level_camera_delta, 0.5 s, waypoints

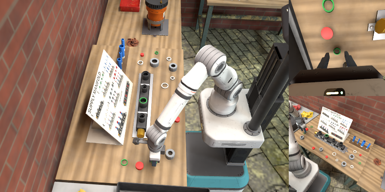R 57 1233 606, 0 100 0, 7 0 100, 49. Base. Camera 1276, 1 78 63, 100 -1 0

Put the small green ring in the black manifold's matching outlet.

R501527501500500500491 B500500500
